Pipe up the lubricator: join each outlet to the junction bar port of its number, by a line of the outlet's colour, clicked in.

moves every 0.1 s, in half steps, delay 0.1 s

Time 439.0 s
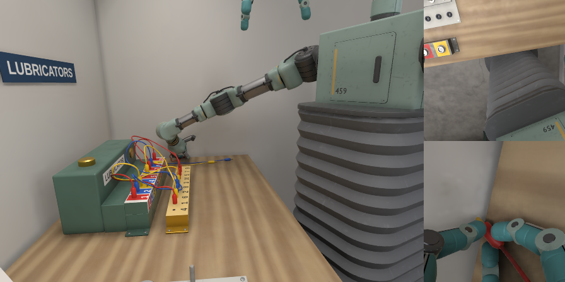C513 R469589553524571567476571433012t500482647i511499642m487502645e519517506 L533464386500600500461500592142t500582647i571459647m429459647e573425332

Rt500504498
hold
hold
R506486497
R506478497
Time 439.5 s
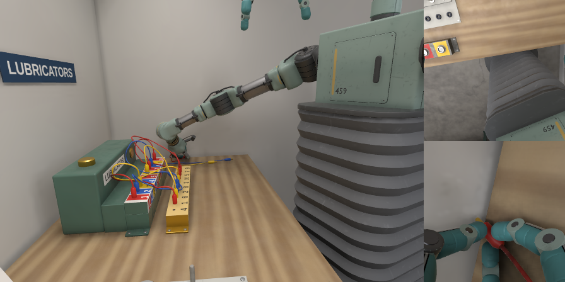C513 R469589553524571567476571433011t500483646i511499643m487502645e519517506 L533464386500600500461500592142t500582647i571459647m429459647e573425332

R506462499
R506452497
R506442499
R506444497
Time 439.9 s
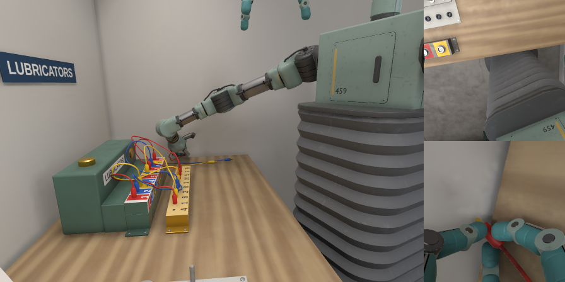C513 R469585553524571567476571433011t500483646i511499643m487502645e520515510 L533464386500600500461500592142t500582647i571459647m429459647e573425332

R506458499
R506476497
hold
hold
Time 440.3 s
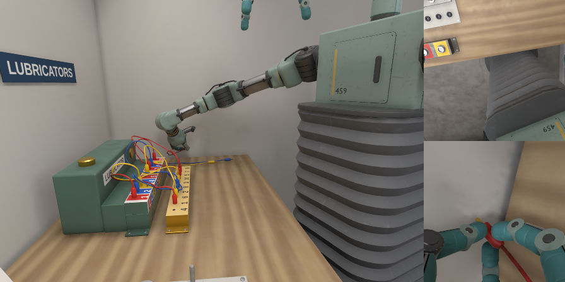C513 R469578553524571567476571433011t500483646i511499643m487502645e522511514 L533464386500600500461500592142t500582647i571459647m429459647e574425332

hold
R502476484
R499456468496502501500
R494426444486510504500
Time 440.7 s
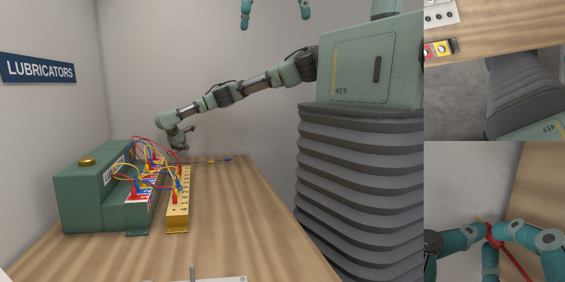C513 R468575551524571566476570433011t500483646i511499643m487502645e522510515 L533464386500600500461500592142t500582647i571459647m429459647e573425332

R494408430475518510500e487448508
R490392417464526515500
R491382412456532520500
R491380408455538523500
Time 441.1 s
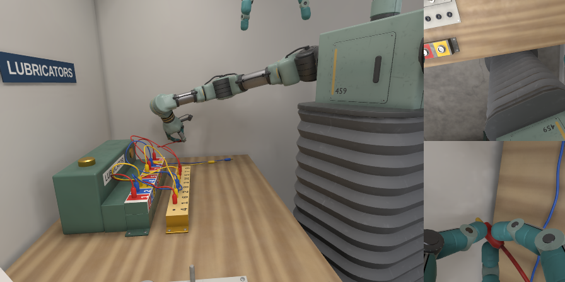C513 R466560538525583550462555426011t500483646i511499643m487502645e521500518 L533464386500600500461500592142t500582647i571459647m429459647e574425331

R491382408455542525500
R490390402459544526500
R487398397462546528500
R488410387466548529500
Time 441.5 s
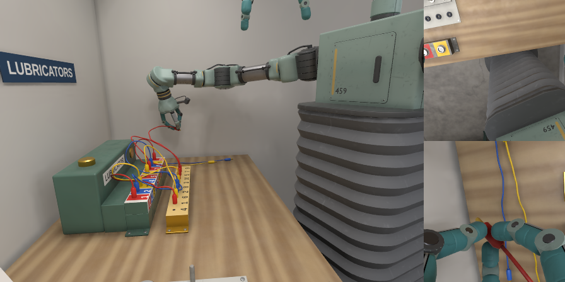C513 R463544523520595525440532427011t500483646i511499643m487502645e521492521 L533464386500600500461500592142t500582647i571459647m429459647e573425332

R486420377470550529500
R487432367474552530500
R484444359476554530500
R483460355478554531500
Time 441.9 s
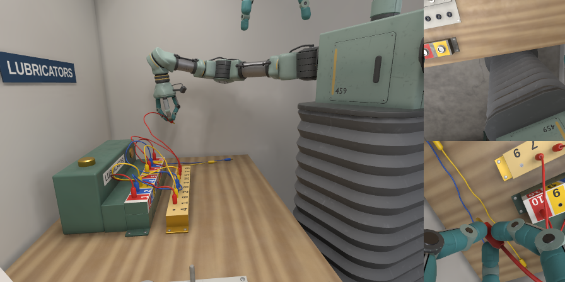C513 R460531502507600505417508444011t500483646i511499643m487502645e522485521 L533464386500600500461500592142t500582647i571459647m429459647e573425332

R483470351481556533500
R482480349485554535500
R484484349487554536500
R484490351490550540500
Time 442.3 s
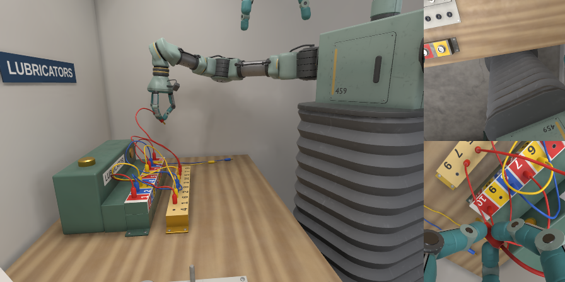C513 R455527477487599496405486473011t500483646i511499643m487502645e520484519 L533464386500600500461500592142t500582647i571459647m429459647e573425332

R487498354490548544500
R488518360493546548500
R491544370497544549500
R494574392499540549500
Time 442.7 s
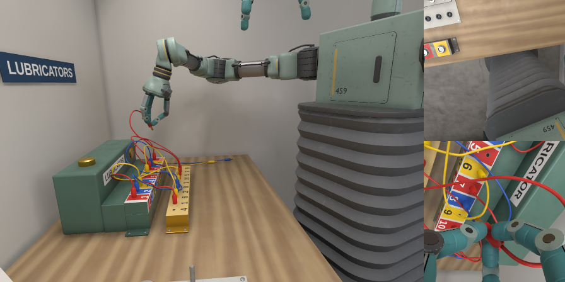C513 R450528453462592500408462501011t500483646i511499643m487502645e514485511 L533464386500600500461500592142t500582647i571459647m429459647e573425332

R498596417503536546500
R503606449504532542500
R506602473505526538500
R506588489504520530500
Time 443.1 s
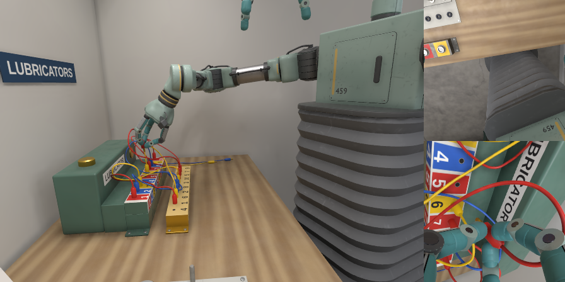C513 R448546440439578514425437519011t500483646i511499643m487502645e509497497 L533464386500600500461500592142t500582647i571459647m429459647e573425332

R508574497503514522500
R506554499502508514500
R506538499
R504518499
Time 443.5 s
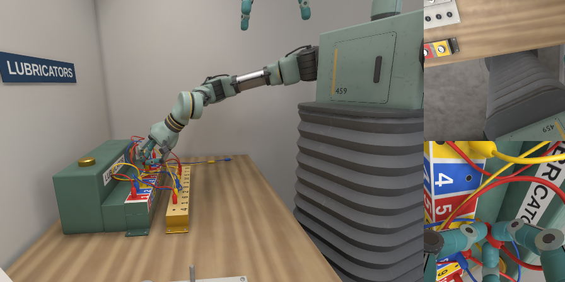C513 R448556439432571519433430522011t500483646i511499643m487502645e509504494 L533464386500600500461500592142t500582647i571459647m429459647e573425332

hold
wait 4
R502498500
hold
R502498502
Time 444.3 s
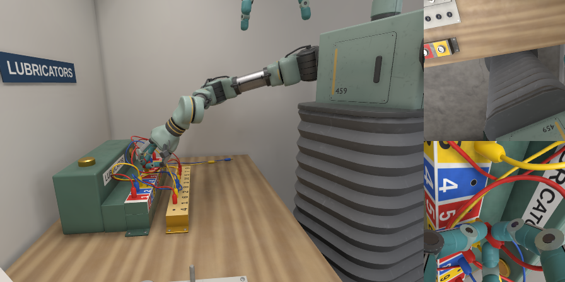C513 R449558439432571519433429522011t500483646i511499643m487502645e510506494 L533464386500600500461500592142t500582647i571459647m429459647e573425332

hold
hold
R505506495498500502500
R509516493499500504500
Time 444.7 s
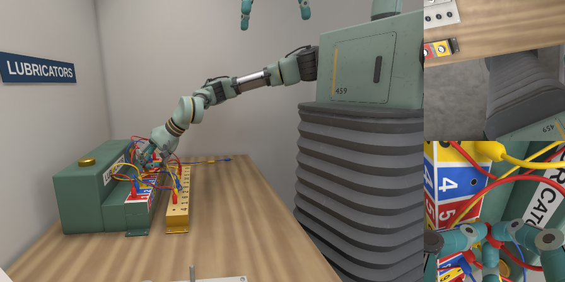C513 R448558440432571519433429522011t500483646i511499643m487502645e510506494 L533464386500600500461500592142t500582647i571459647m429459647e573425332

R507522493
R504516499
R498510502
R499508504
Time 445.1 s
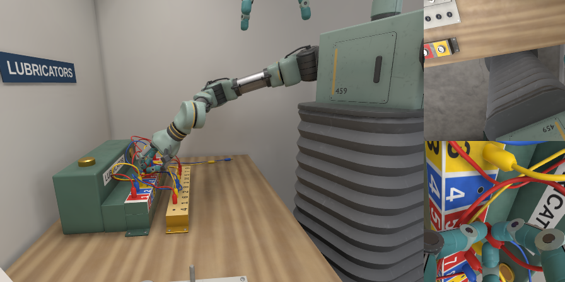C513 R449562439431570519434428523011t500483646i511499643m487502645e510509494 L533464386500600500461500592142t500582647i571459647m429459647e573425332

R500506502
R504504501
R504500499
hold
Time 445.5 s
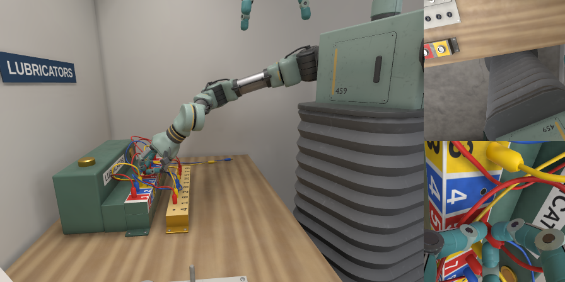C513 R448563440431570519434428523011t500483646i511499643m487502645e511509494 L533464386500600500461500592142t500582647i571459647m429459647e573425332

hold
R502500500499500494500
R502504500496500488500
R502506500
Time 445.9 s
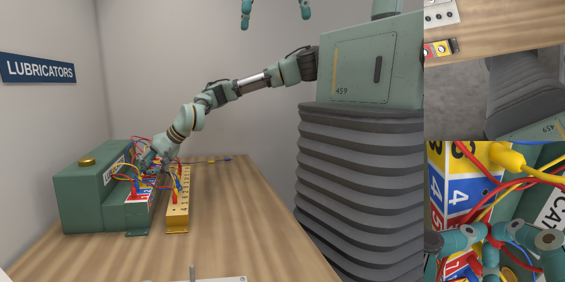C513 R448564440432571519433429523011t500483646i511500643m487503645e511509494 L533464386500600500461500592142t500582647i571459647m429459647e573425332

R504510499
R504510499
R506512499
hold
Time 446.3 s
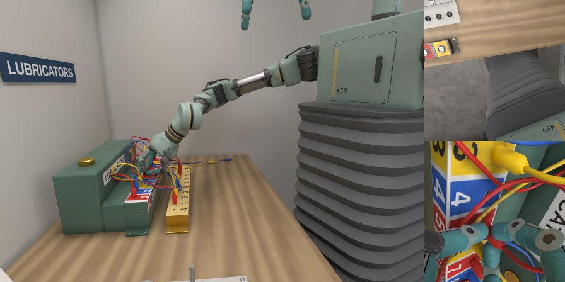C513 R448565440434573518431432524010t500484646i511500643m487503645e510509494 L533464386500600500461500592142t500582647i571459647m429459647e573425332

Rt500497502
Rt500496502
Rt500495503
hold
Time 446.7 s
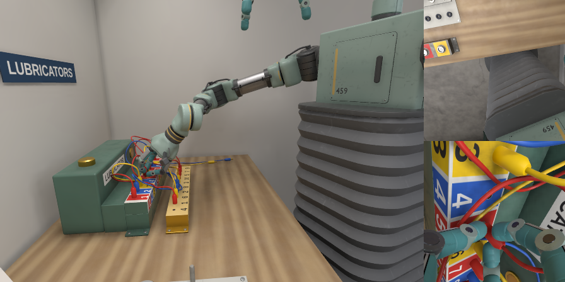C513 R448565440434573518431432524012t500481648i511500643m487503645e511509494 L533464386500600500461500592142t500582647i571459647m429459647e573425332

Rt500500499
R504504499499500496500t500499499i508509504m495507502
R502500500499500492500t500498498i510511504m494509502
R500494500498500484500i511512504m494508502
R498488502494500475500i506508502
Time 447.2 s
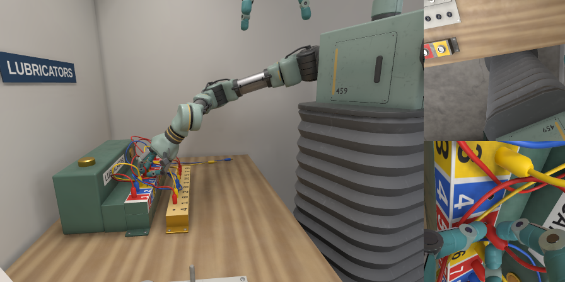C513 R449566440435574517430433524018t500483646i515506645m485508646e511509494 L533464386500600500461500592142t500582647i571459647m429459647e573425332

R498488502493500465500t500497501i500501500m499500500
R498486502489500453500i497498500m501498500
R496486501488500445500t500501500i495496498m504496498
R494484501485500439500t500510496i485491493m514491493
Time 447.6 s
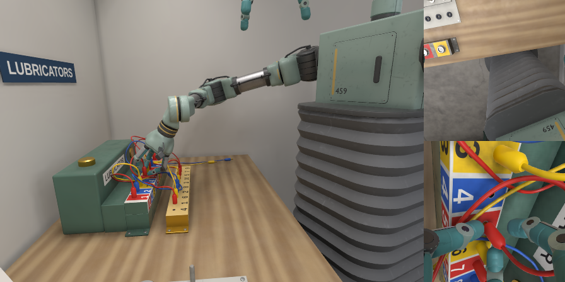C513 R448565440450585514419448527027t500479646i519511647m482511647e509505494 L533464386500600500461500592142t500582647i571459647m429459647e573425332

R492482501485498438500t500518491i478487486m522487486
R490478503483498438500t500498501i503502501m496503502
R492474501486498443500t500492504i506506503m492507504
R496476501488500461500t500491504i507506504m492508504
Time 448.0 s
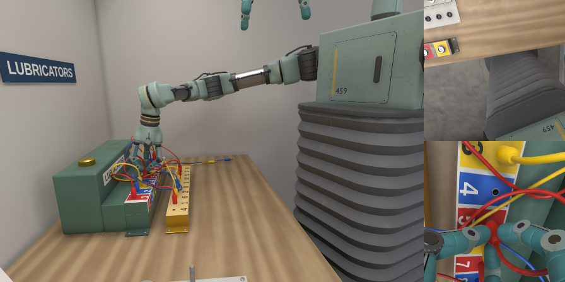C513 R447563440483598505406482530010t500487643i512505644m488504643e506501488 L533464386500600500461500592142t500582647i571459647m429459647e573425332

Rt500497502i504503502m493507503
Ri501500500
Rt500501500
Ri499499500
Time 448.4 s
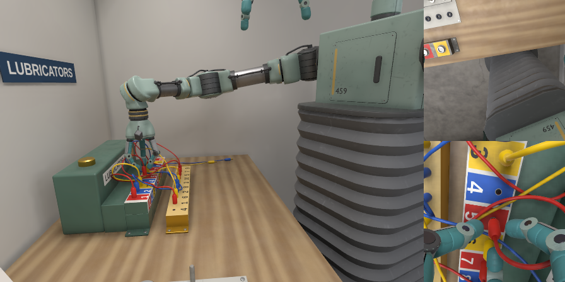C513 R447561440500600500405500530027t500479647i518511647m481512647e505499482 L533464386500600500461500592142t500582647i571459647m429459647e573425332

R504498499
Rm499500500
hold
R506498499m500499500
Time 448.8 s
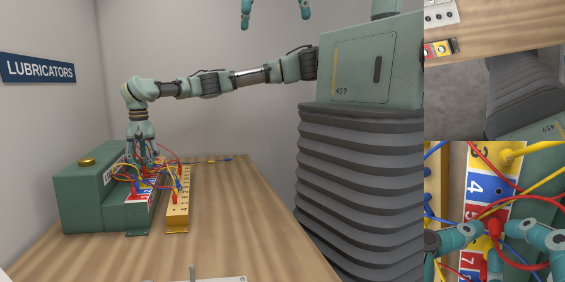C513 R447561440500600500405500530026t500480647i517510647m480512647e505499481 L533464386500600500461500592142t500582647i571459647m429459647e573425332

Rm501499500
Rm501498500
R504498499m501498500
Rm501498500
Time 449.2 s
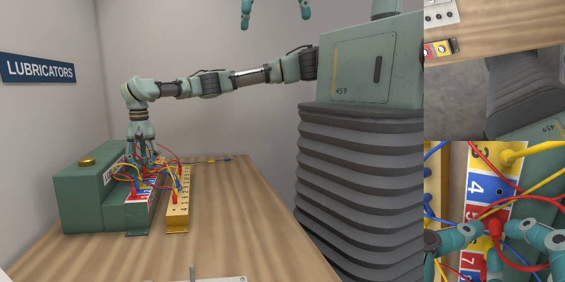C513 R447561440500600500405500530025t500480647i517510647m481511647e505499482 L533464386500600500461500592142t500582647i571459647m429459647e573425332

Rt500502500i499499500m502498500
Rt500506500i495497500m506497500
R502494500m506497500
R502492500t500506499i495497499m506497499
Rt500506499i495497499m506496499
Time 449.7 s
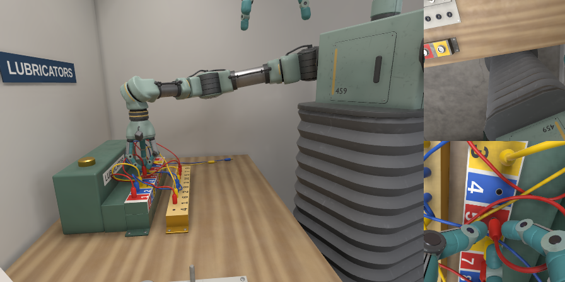C513 R447561440500600500405500530016t500484647i514508647m486508648e505499482 L533464386500600500461500592142t500582647i571459647m429459647e573425332

Rt500506500i495498500m506497499
Ri496498500m505497500
Rt500499500i496498500m501500500
Rt500507497i492495496m509495495
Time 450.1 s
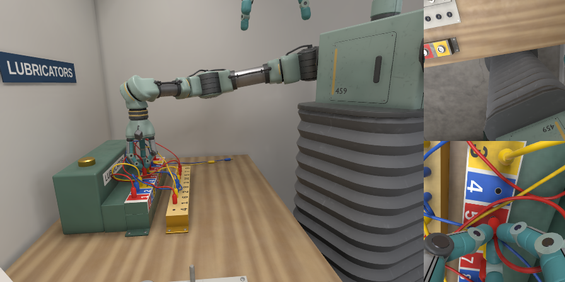C513 R447560440500600500405500530005t500490647i510506647m491506647e505499481 L533464386500600500461500592142t500582647i571459647m429459647e573425332

R506498499i491495495
R508500499m509495495
R508506499
R508514499
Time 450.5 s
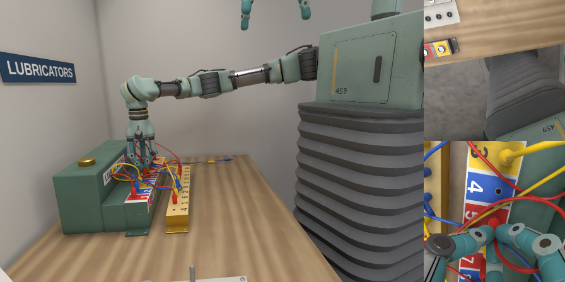C513 R447560440500600500405500530003t500492647i508505647m492505647e505499482 L533464386500600500461500592142t500582647i571459647m429459647e573425332

R506522499
R504528499
R504534501
R504538501
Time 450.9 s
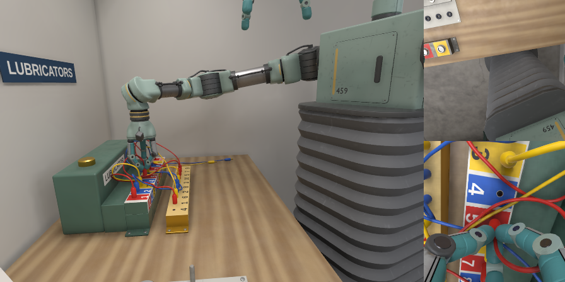C513 R447562440500600499405500530002t500492647i508505647m492505647e505500482 L534464386500600500461500592142t500582647i571459647m429459647e573425332

R504532501i493496496
hold
R502524502
R502512502
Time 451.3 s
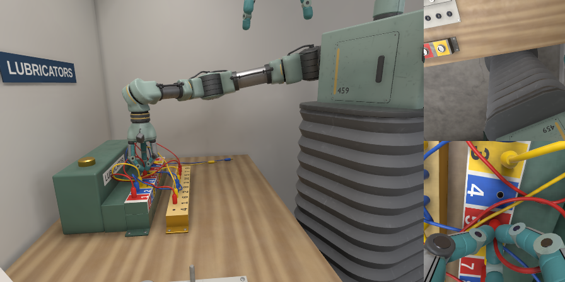C513 R447563440499600499405499530003t500492646i508505646m492505646e505501481 L534464386500600500461500592142t500582647i571459647m429459647e573425332

R502502502
R504496501
R504494501
hold
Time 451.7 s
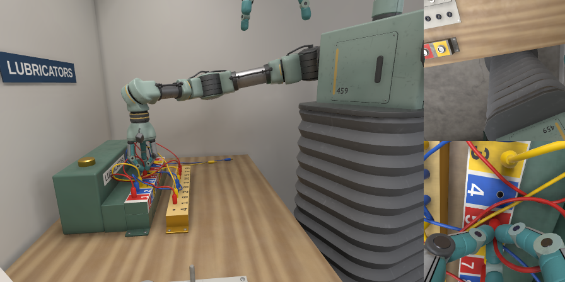C513 R447563440500600500405500530003t500491647i508504646m492505647e505500481 L533464386500600500461500592142t500582647i571459647m429459647e573425332

hold
hold
hold
hold
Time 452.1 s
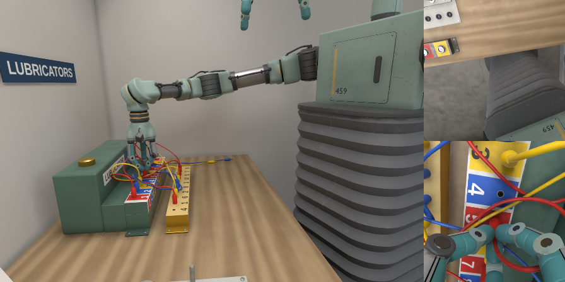C513 R447562440500600500405500530003t500491647i509505646m492505647e505500482 L533464386500600500461500592142t500582647i571459647m429459647e573425332

hold
hold
R502494502
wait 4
Rt500501498i497499498m503498498
Rt500492499i505504499m494503499
Rt500488500i510506500m489506500
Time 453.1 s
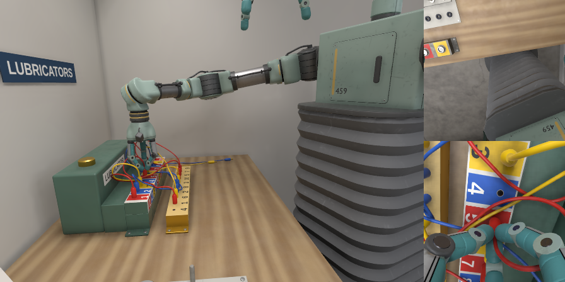C513 R447562440500600500405500530005t500489646i510505646m492505646e505500482 L533464386500600500461500592142t500582647i571459647m429459647e573425332

Rt500488501i510507501m489507501
Rt500494500i507504501m492505501
Rt500498500m494504501
Rm495503501
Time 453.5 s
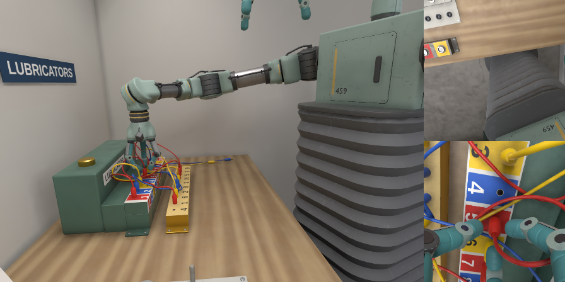C513 R447562440500600500405500530026t500478647i519511647m483510646e505500482 L533464386500600500461500592142t500582647i571459647m429459647e573425332

Rm495503501
hold
R504490501m496502501
R504470501
R504444501
R506412499
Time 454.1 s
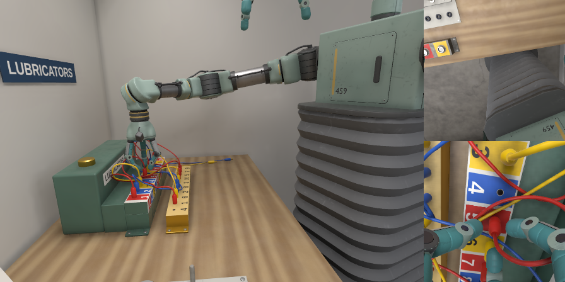C513 R447561441500600500405500530029t500478647i519511647m480512647e505499482 L533464386500600500461500592142t500582647i571459647m429459647e573425332

R512388498m499500500
R528366498500498500500m502499500
R551364501500494498500m503498499
R590396507499486496500
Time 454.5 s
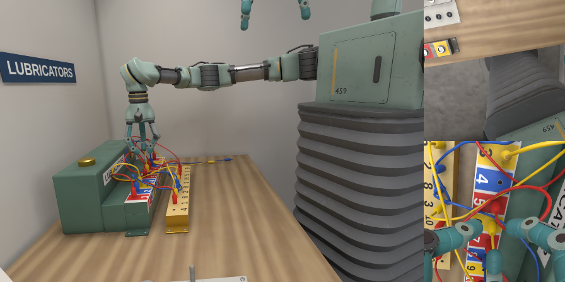C513 R448545441500600500405500530030t500478647i519511647m478512647e504490484 L533464386500600500461500592142t500582647i571459647m429459647e573425332

R624438516499480492500
R649480523501474490500
R657504526498470486500
R659520525500468486500
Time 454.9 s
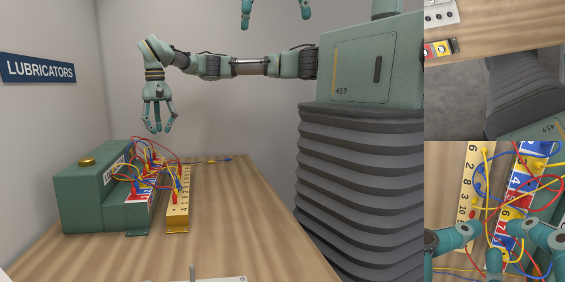C513 R466531442502600499402502520028t500478647i519511647m481511646e508482497 L533464386500600500461500592142t500582647i571459647m429459647e573425332

R657528524500468486500
R651530523500470486500
R640530520500474488500
R618524517501480490500
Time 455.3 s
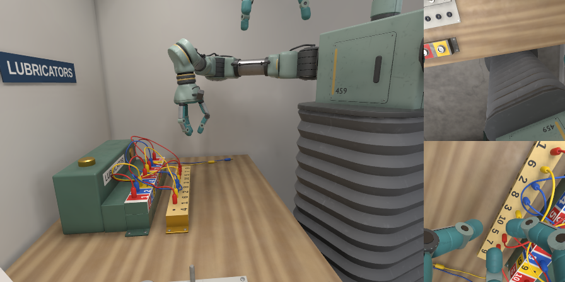C513 R492535446509600500400509502028t500478647i519511647m481511646e514483510 L533464386500600500461500592142t500582647i571459647m429459647e573425332

R593518513501486492500
R556510508
hold
hold
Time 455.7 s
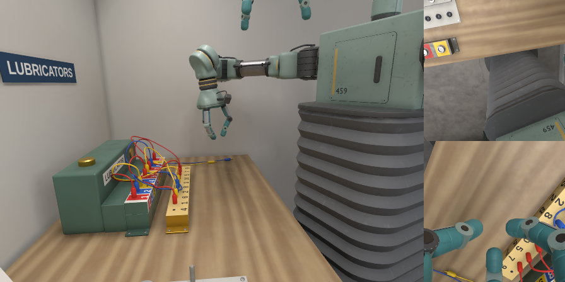C513 R509539448513599501401514492028t500478647i519511647m481511646e517484515 L533464386500600500461500592142t500582647i571459647m429459647e573425332

hold
hold
hold
hold
